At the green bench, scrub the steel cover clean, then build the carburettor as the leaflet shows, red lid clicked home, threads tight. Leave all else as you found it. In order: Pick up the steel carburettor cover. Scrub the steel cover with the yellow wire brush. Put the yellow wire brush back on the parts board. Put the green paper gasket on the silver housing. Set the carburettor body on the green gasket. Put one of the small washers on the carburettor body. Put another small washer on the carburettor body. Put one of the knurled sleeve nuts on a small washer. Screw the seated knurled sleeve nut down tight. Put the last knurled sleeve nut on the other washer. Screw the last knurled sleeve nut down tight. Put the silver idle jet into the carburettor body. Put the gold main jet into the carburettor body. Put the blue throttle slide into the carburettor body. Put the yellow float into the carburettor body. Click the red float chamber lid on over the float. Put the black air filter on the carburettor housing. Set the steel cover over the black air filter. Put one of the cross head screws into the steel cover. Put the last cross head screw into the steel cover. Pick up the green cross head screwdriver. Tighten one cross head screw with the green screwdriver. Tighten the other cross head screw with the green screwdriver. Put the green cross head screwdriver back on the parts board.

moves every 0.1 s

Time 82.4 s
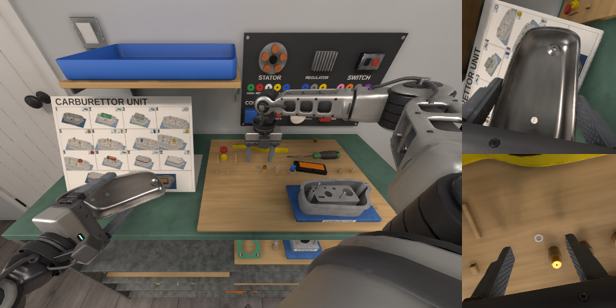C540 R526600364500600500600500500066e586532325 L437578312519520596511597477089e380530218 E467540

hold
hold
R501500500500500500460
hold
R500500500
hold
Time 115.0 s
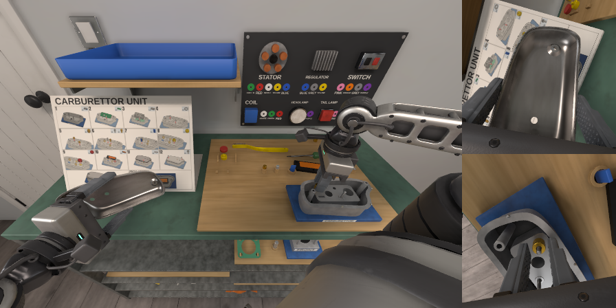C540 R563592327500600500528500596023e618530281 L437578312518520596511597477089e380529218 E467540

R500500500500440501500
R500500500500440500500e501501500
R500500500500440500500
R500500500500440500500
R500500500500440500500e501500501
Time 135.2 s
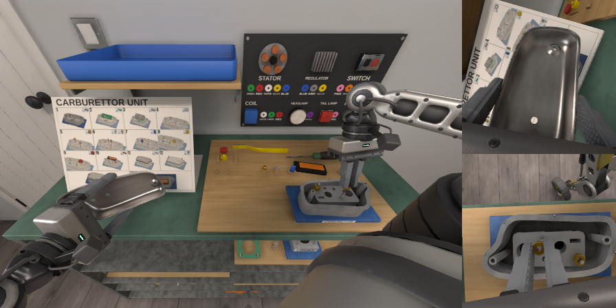C540 R577584320508594466402500478014e618530283 L437578312518520596511597477089e380531218 E467540

R499502494500492500500
hold
hold
hold
R499504500500500501500
R499508500
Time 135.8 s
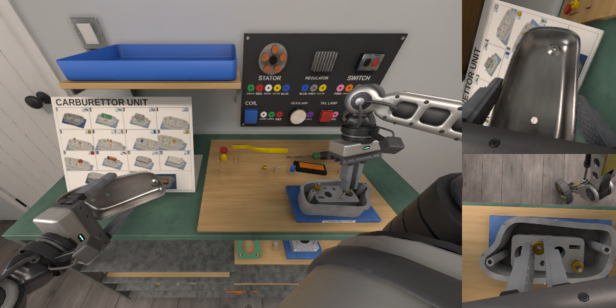C540 R576585320508594467403500474014e618530282 L437578312519520596511597477089e380531218 E467540

R499510500
R500510500
R500512500
R500513500
R500509500
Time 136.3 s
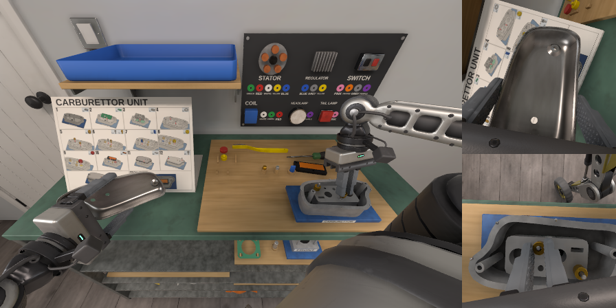C540 R576591320508594467403499474014e617530283 L437578312518520596511597477089e380531218 E467540

hold
hold
R500500500500500500510
hold
hold
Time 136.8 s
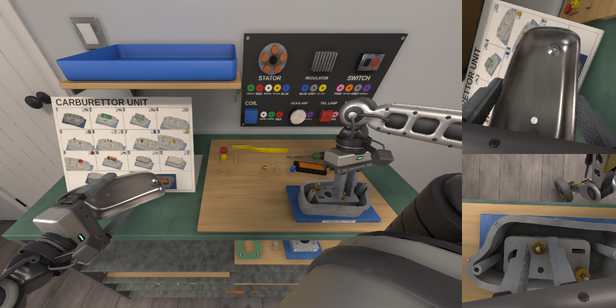C540 R576592319508594467403499474024e617530283 L437578312518520596511597477089e380531218 E467540

hold
R500500500502500500500
R500500500510499503500
R500501500518498505500
R500501500522497506500
R500500501521497506500e504505456
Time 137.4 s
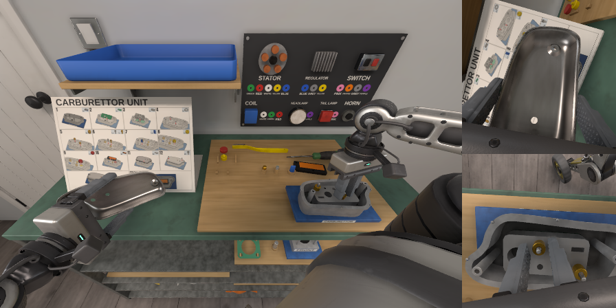C540 R576592320503599488404500472024e620529271 L437578312519520596511597477089e380531218 E467540

R499500500513499504500
R499499500505500502500
hold
hold
R500501500499500500494
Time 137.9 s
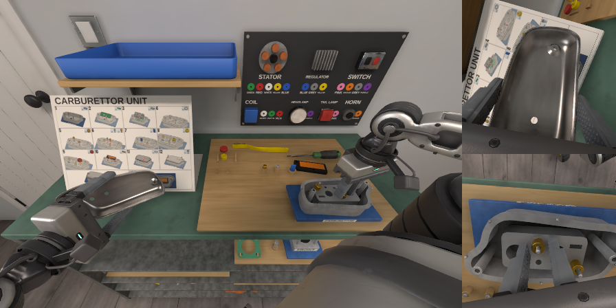C540 R576591320499600500404500470024e620530263 L437577312519520596511597477089e380530218 E467540

hold
R501500500500500500494
hold
R500500499500500500495
hold
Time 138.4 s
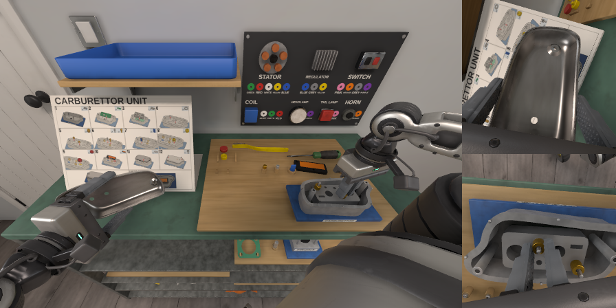C540 R576591320500600500404499470014e620530263 L437577312518520596511597477089e380530218 E467540

R500500499500500500495
hold
R500500499500504500500
R500500499499523500500
R500500499499545500500e500501501
R500500499499557500500e500504500
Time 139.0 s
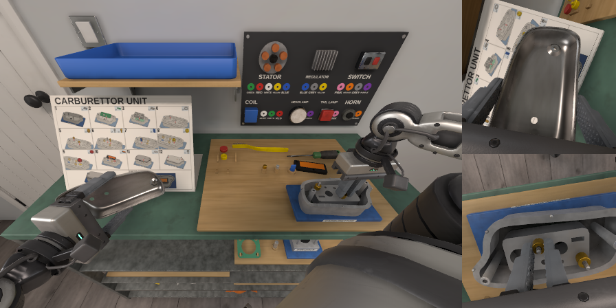C540 R576591320500600500400500502014e620530263 L437577312519520596511597477089e380530218 E467540

R500500499500559500500
R500500499500559500500e500502501
R499500499499559500500
R499500499499559500500e499504500
R499500499499559500500
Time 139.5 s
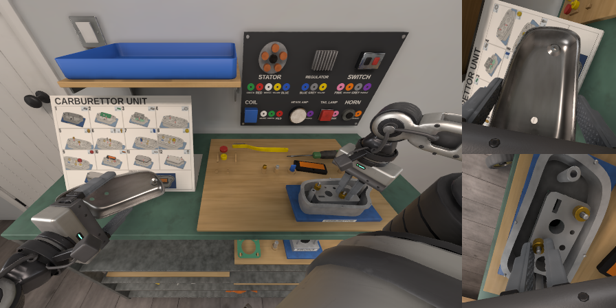C540 R576591320500600500454500589014e620531263 L436577312518520596511597477089e379530218 E467540

R499500500500559500500e500503499
R499500500500558500500
R499500500500558500500e499503501
R499500500500559500500
R499500500500559500500e499503501
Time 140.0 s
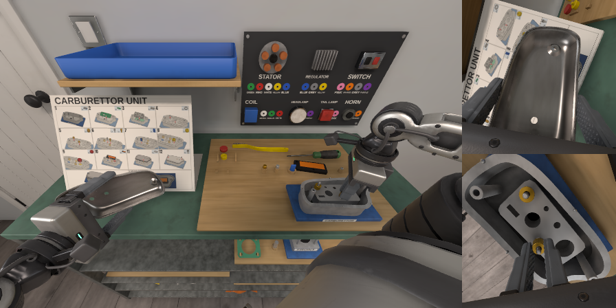C540 R576591320500600500556500583014e620531262 L437577312519520596511597477089e379530218 E467540

R499500501500559500500e500504500
R499500501500559500500
R499500501500559500500e500504500
R499500501500558500500
R500501501500559500500e499505501
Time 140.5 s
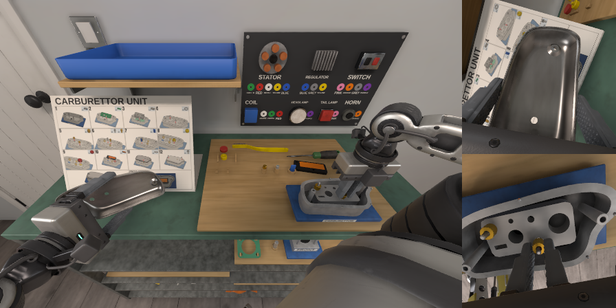C540 R576592319500600500600500501014e620533262 L436577312518520596511597477089e379530218 E467540

R500500501500559500500
R500500501500559500500e499503501
R500500501500559499500
R500500501500559499500e500504501
R500500501499558500500
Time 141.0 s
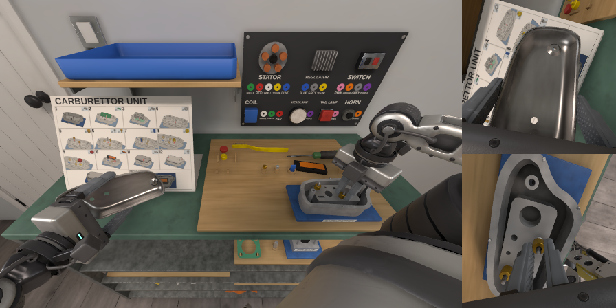C540 R576592320500600500540500408014e620535263 L437577312518520596511597477089e380530218 E467540

R501500501500558500500e500503499
R501500500500559499500e500504499
R501500500500555499500
R501500500499535500500
R500500500500514500500
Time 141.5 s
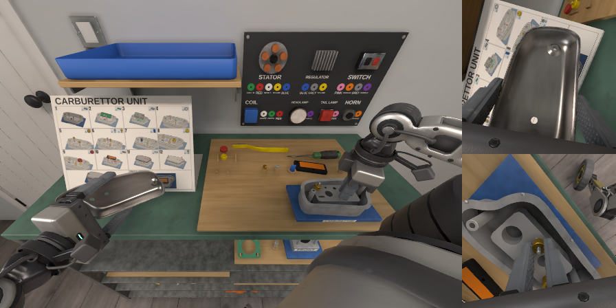C540 R576592320499600500450499413014e620536262 L437578312518520596511597477089e380530218 E467540

hold
hold
R501500500500500500510
R501500500500500500509
R500500500500495500500
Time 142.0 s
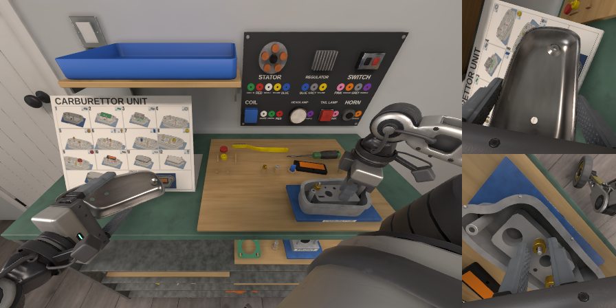C540 R576592320499600500448500415024e620536262 L437577312518520596511597477089e380530218 E467540

R500500499500475500500e499502501
R500500500500454500500
R500500500500443500500e500498501
R500500500500440500500
R500500500500440501500e500499500
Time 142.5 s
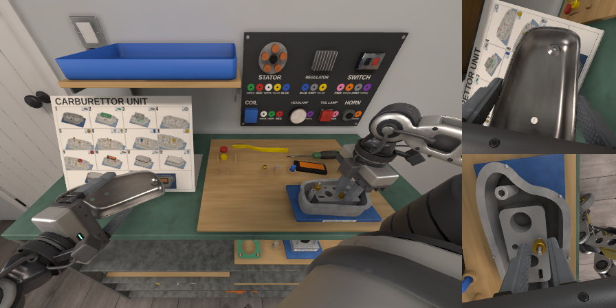C540 R576592320500600500512500401023e620535263 L437578312518520596511597477089e380530218 E467540

R500500500500440501500
R500500500501440501500e500497499
R500500500501440500500e500497500
R500500500501440500500
R500500500500439500500e500499501
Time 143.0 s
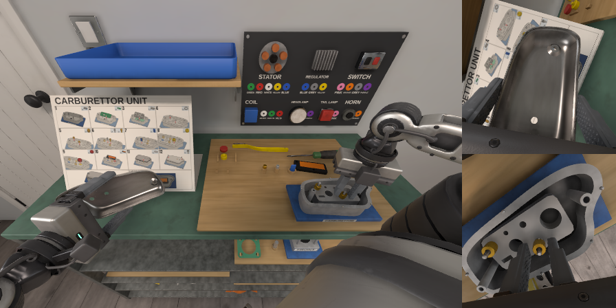C540 R576591320500600500594500465023e620533263 L437577312519520596511597477089e380530218 E467540

R500500500500440500500
R500500500500440501500e500499500
R500500500500440501500 L500500500
R500500500501440500500e500498499
R500499500501440500500
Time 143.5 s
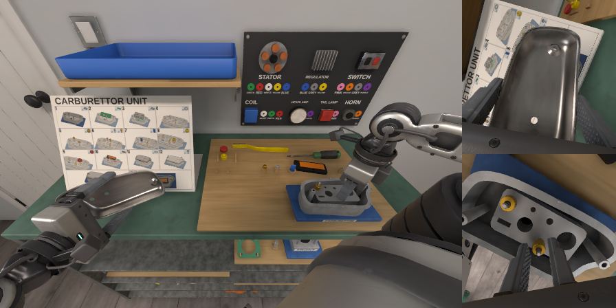C540 R576592320500600500566500575023e620532263 L436577312518520596511597477089e380530218 E467540

R500499500500440501500e500499500
R500500500500440500500
R500501500500440500500e500500500
R500500499500440500500
R500500500500440501500e500499500
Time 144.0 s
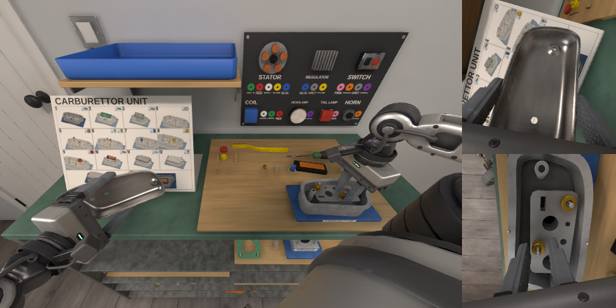C540 R576592320500600500464500593023e620531263 L436578312519520596511597477089e380530218 E467540

R500500500500440501500
R500500500500440500500e501499500
R500500500501440500500
R500500500500439501500e500500500
R500500500500440500500
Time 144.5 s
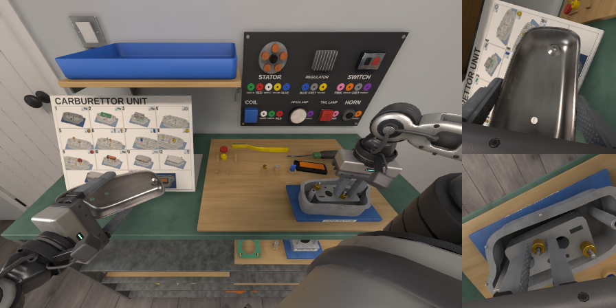C540 R576592320499600500401499510023e620530263 L436577312518520596511597477089e380530218 E467540

R500500500500444500500e501500500
R500500500500464500500
R500500500500486500500
hold
hold
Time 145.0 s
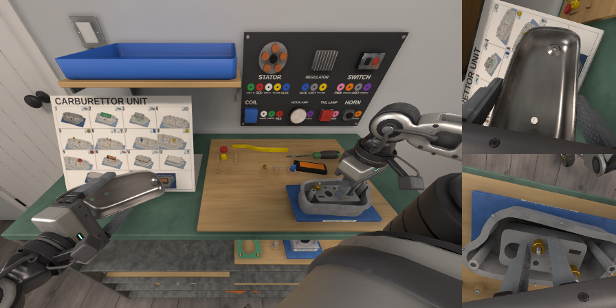C540 R576592320500600499409499458023e620530263 L436578312518520596511597477089e380530218 E467540

R500500500500500500494
hold
R500500500500500500494
hold
R500500500500500500495
hold
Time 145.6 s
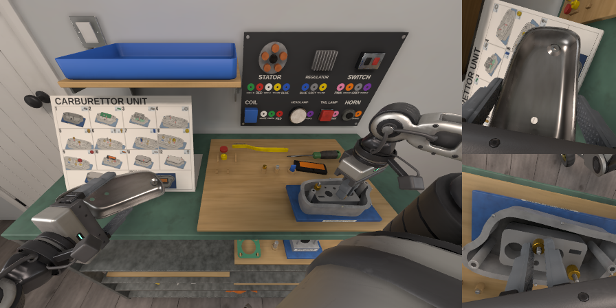C540 R576592320500600499409500458015e620530263 L436578312518520596511597477089e380530218 E467540

R500500500500504500495
R500500500500525500504
R500500500500547500500e501502498
R500500500500558500500
R500500500500560500500e500503500
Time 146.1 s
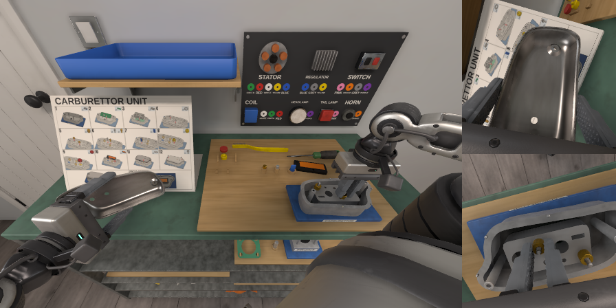C540 R576592320500600500401500512015e620530263 L436578312519520596511597477089e379530218 E467540

R500500500500560500500
R500500500500560500500e501502499
R499500500500560500500e500503499
R499500500500560500500
R499500500499560500500e500503500
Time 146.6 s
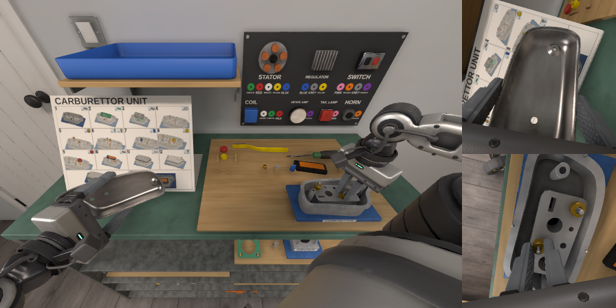C540 R576592320500600500465500594014e620531263 L436577312518520596511597477089e379530218 E467540

R499500500499560500500
R499500500500560500500e500503499
R499500500500560500500e500505498
R499500500500560500500
R499500500500560500500e499502501
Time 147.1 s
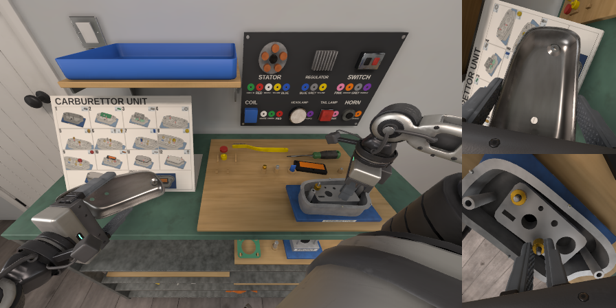C540 R576592320499600500567501574014e620532262 L436578312518520596511597477089e379530218 E467540

R499500501500560499500
R499500501500560500500e500503500
R500500501500560500500
R500500501500560500500e500505499
R500500501500560500500
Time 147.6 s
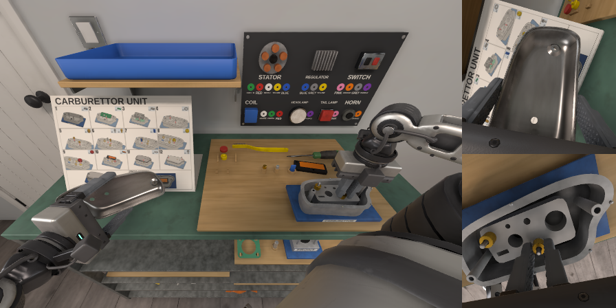C540 R576592320499600500599501485014e620533263 L436578312518520596511597477089e379530218 E467540

R500500501500560499500e500503501
R500500501500560499500
R500500501500560500500e500504499
R500500500500561500500
R500500500500561500500e499505500
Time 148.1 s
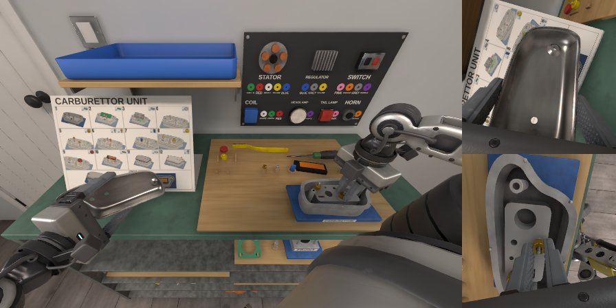C540 R576592320499600500521500402014e620535262 L436578312519520596511597477089e379530218 E467540

R500500500499560500500
R500500500499556500500e500504500
R500500500499536499500
R500500500500514500500
R500500500500502500500
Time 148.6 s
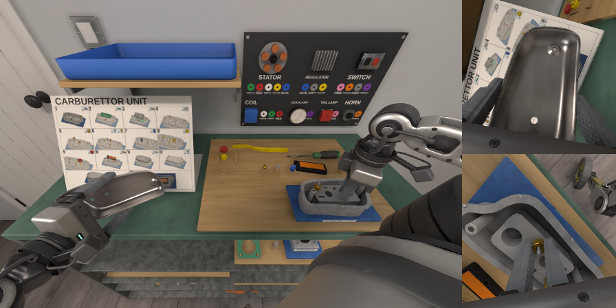C540 R576592320500600500449499414014e620536263 L436578312518520596511597477089e379530218 E467540

hold
R500500500500500500510
R500500500500500500509
hold
hold
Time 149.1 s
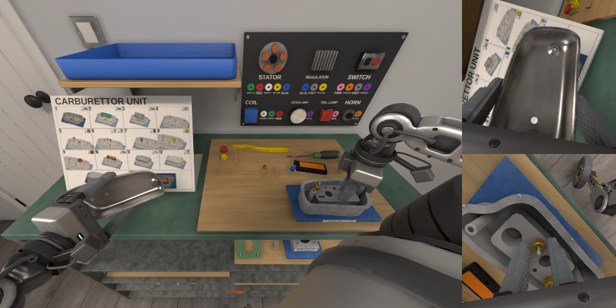C540 R576592320499600500448499415023e620536262 L436578312518520596511597477089e380530218 E467540

R500500500500496500500
R500499500500476500500e500499501
R500499500500454500500e500499501
R500500500500442500500
R500500500500440500500e501499499
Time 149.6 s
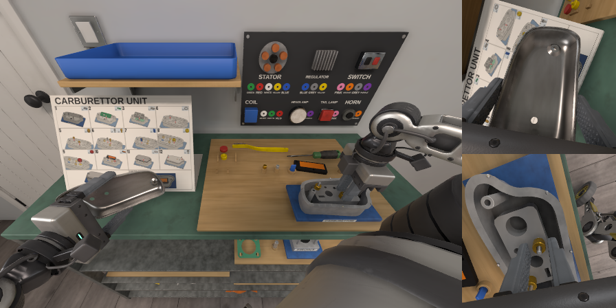C540 R576592320500600499501499400023e620535263 L437577312519520596511597477089e380530218 E467540

R500500500500440501500
R500500500501440501500e499498500
R501500500501440500500
R500499500501440500500e500497500
R500500499500440500500e500498500
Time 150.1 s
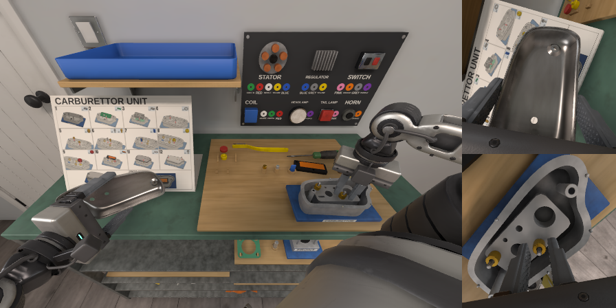C540 R576591320500600500589500455023e620533263 L437577312519520596511597477089e380530218 E467540

R500500500500439501500
R500500500500440501500e500498500
R500500500500440500500
R500500500501440500500e500499499
R500500500501440501500
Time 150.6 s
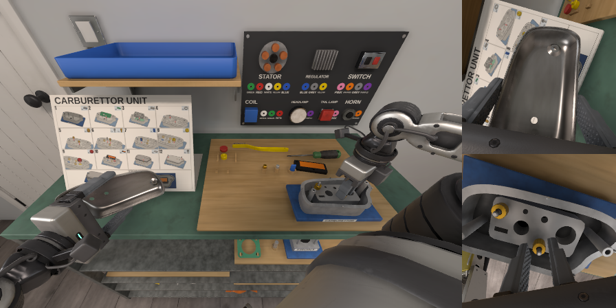C540 R576591320500600499587500550023e620532263 L436577312519520596511597477089e380530218 E467540

R500500500500440501500e500501499
R500500500500440500500
R500500500500440500500e500498502
R500500500500440500500
R500500500500440500500e500499500
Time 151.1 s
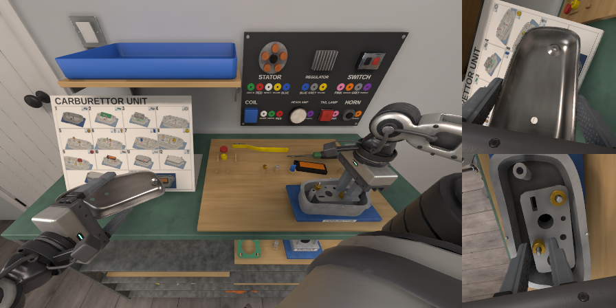C540 R576592320500600499496501600023e620531263 L436578312518520596511597477089e380530218 E467540

R500500500500440501500
R500500500500440501500e501499499
R500500500501440500500
R500500500501440500500e501500499
R500500500500440500500
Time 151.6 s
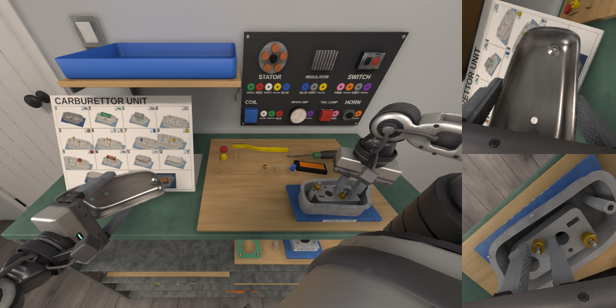C540 R576592320500600500405500532023e620530263 L436577312518520596511597477089e380530218 E467540

R501500500500440500500e500499500
R500500500500443501500
R500499500500464501500
R500500500500486500500
hold
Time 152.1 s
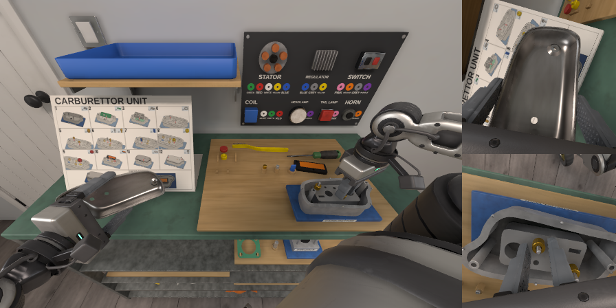C540 R576591320499600500409499458023e620529263 L436577312519520596511597477089e380530218 E467540

hold
R500500500500501500494
hold
R500500500500500500494
hold
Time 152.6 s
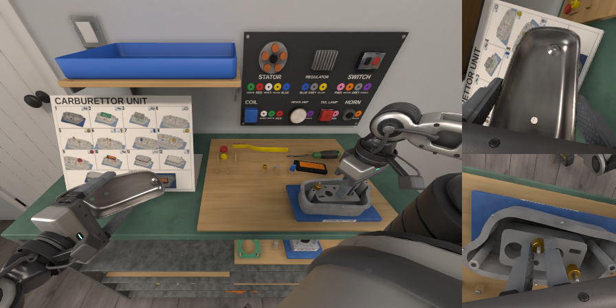C540 R576592320499600500409499458015e620529263 L436577312519520596511597477089e380530218 E467540

R500500499500500500495
hold
R500500499500504500495
R500500499500524500504e500505500
R500500500499546500500
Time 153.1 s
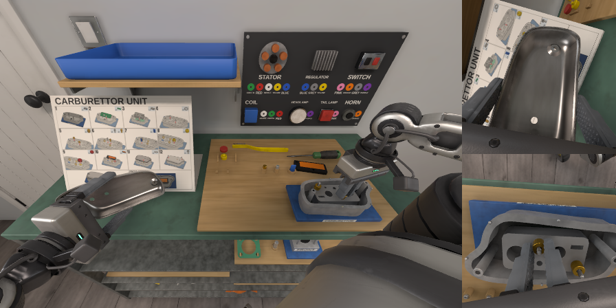C540 R576592320500600500402500480014e620530263 L436578312518520596511597477089e379530218 E467540

R500500500499557500500e500503501
R500500500500560500500
R500500500500560499500e501502499
R500500500500560499500
R500500500500560500500e500503501
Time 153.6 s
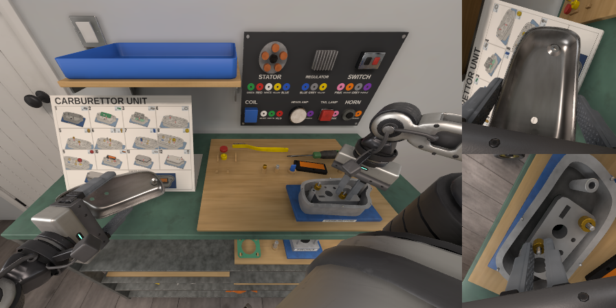C540 R576592320500600500429500570014e620530263 L436577312519520596511597477089e380530218 E467540

R500500500500560500500
R500500500500560500500e500503500
R500500500500561500500e499504499
R500500500500561500500
R500500500499560500500e499504501
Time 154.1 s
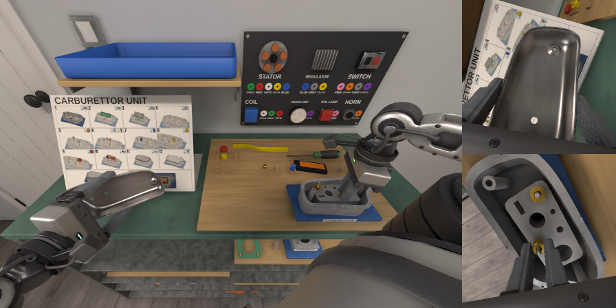C540 R576591320499600500540500592014e620531263 L436577312518520596511597477089e379530218 E467540

R500500500499560500500
R500500500500560499500e500504500
R500500500500560499500
R500500500500560500500e499504500
R500500500500560500500
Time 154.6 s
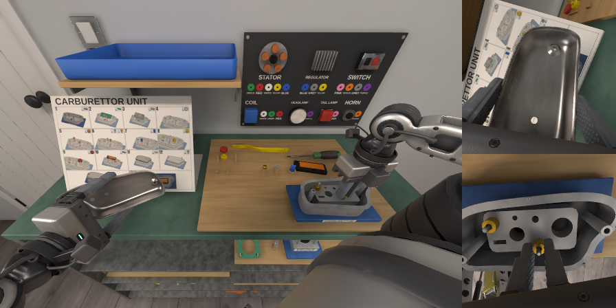C540 R576592320500600500598501517014e620534262 L436578312519520596511597477089e380530218 E467540

R500500500499560500500e500501501
R500500500499560500500e500504500
R500500500500560499500
R500500500500560499500e500502500
R500500500500560500500
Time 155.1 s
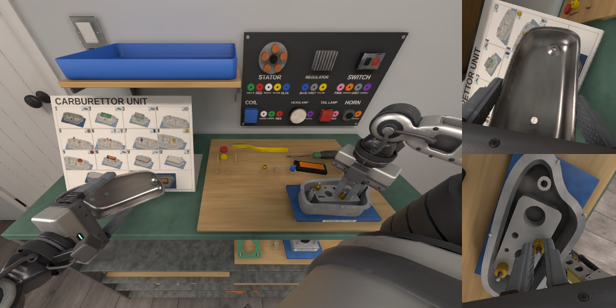C540 R576592320500600500552500415014e620534262 L436578312518520596511597477089e380530218 E467540

R500500500499561500500e500504500
R500500500499561500500
R500500500499560500500e500504500
R500500500500556499500
R500500500500536499500
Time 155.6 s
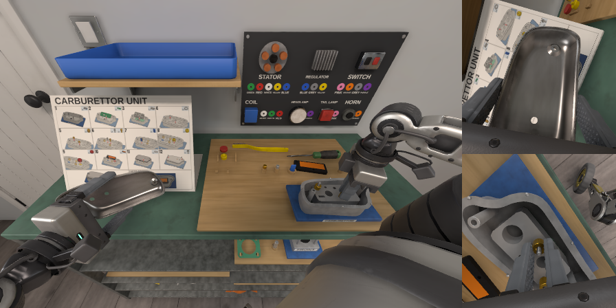C540 R576592320500600500453500412014e620536262 L437577312519520596511597477089e380530218 E467540

R500500500500514500500
hold
hold
R500500500500500500510
R500500500500500500509
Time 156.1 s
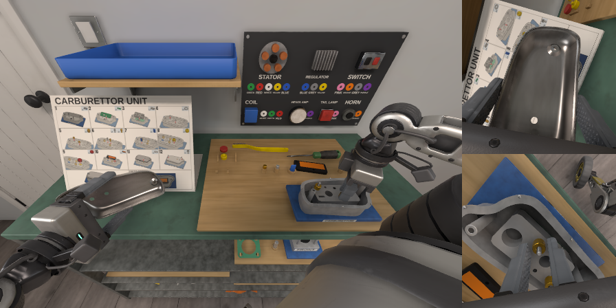C540 R576592320500600500448500415023e620535262 L436577312519520596511597477089e380530218 E467540

hold
hold
R500500500500487500500e500502500
R500499500500466500500
R500499500500451500500e500498501
R500500500500446500500
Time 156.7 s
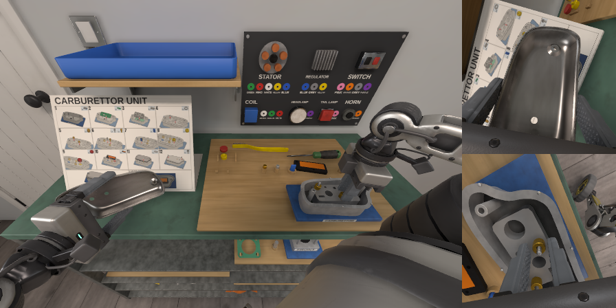C540 R576591320500600500487500401023e620535263 L436577312519520596511597477089e380530218 E467540

R500500500500445501500e500499500
R500500500500445501500
R500500500501446500500e499501500
R500500500501445500500
R500500500500445500500e500499501
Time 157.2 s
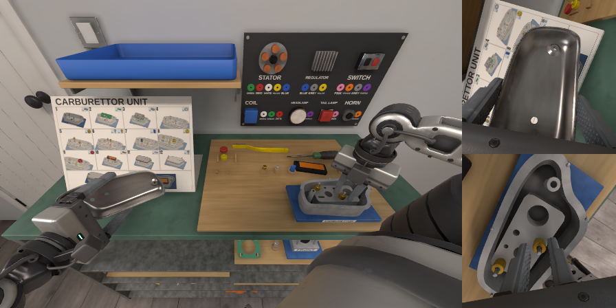C540 R576592320500600500576500435023e620535263 L436578312518520596511597477089e380531218 E467540

R500500500500445500500
R500500500500445501500e500498500
R500500500500445501500
R500500500500445500500e500500501
R500500500501445500500
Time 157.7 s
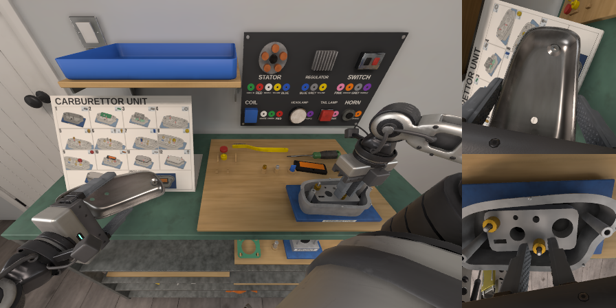C540 R576592320499600499598501519023e620533263 L436578312519520596511597477089e380530218 E467540

R500500500501445501500
R500500500500446501500e500497500
R500500500500446500500
R500500500500445500500e500499501
R500500500500445500500
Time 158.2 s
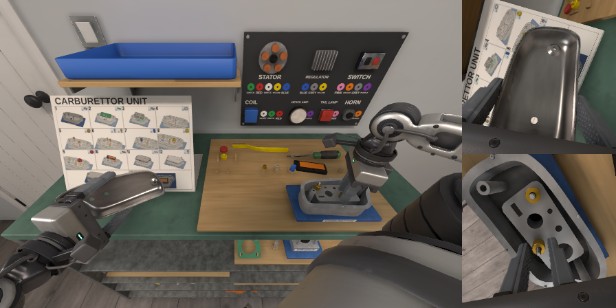C540 R576592320500600500537500593023e620531263 L436577312518520596511597477089e380530218 E467540

R500500500500445500500e501499499
R500500500500457500500
R500500500500478501500
hold
hold
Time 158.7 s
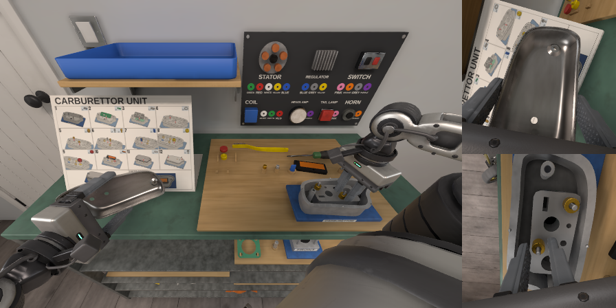C540 R576592320499600499469500595023e620531263 L436577312519520596511597477089e380530218 E467540

hold
R500500500500500500477
hold
hold
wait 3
R500500500500510500500
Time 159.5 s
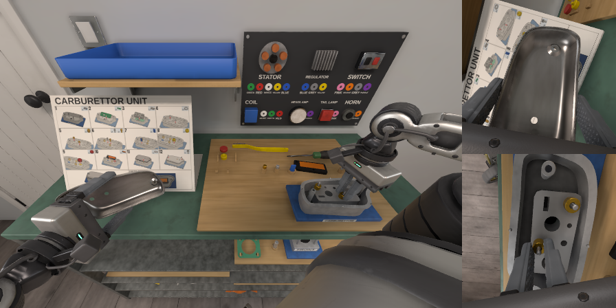C540 R576592320499600499469501595014e620531263 L436577312518520596511597477089e379530218 E467540

R500500500500526499500e500503499
R500500500500537499500
R500499500500541500500
R500500500500542500500e499502500
R500500500500542500500
